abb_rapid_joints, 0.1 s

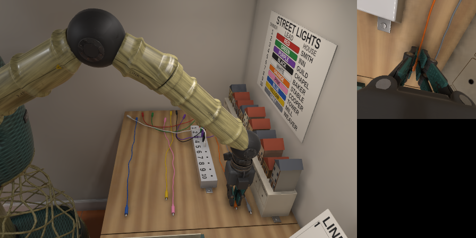R joints 126 18 -4 79 -8 -45 93, 853 -455 19, 0 1 -100, 97 -25 0, 9. Torso joints 557. Base. Camera 483 -939 718, 27 79 -55, 95 -32 1
MoveAbsJ [125.6,17.8,-4.5,78.9,-8.5,-45.4,93.2], vmax, fine, tool0;
g_MoveTo 9.3;
Set_torso [556.7];
Set_base [0.0,0.0,0.0];

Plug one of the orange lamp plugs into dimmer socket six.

MoveAbsJ [125.8,17.7,-4.6,79.0,-8.5,-45.6,93.2], vmax, fine, tool0;
g_MoveTo 0.2;
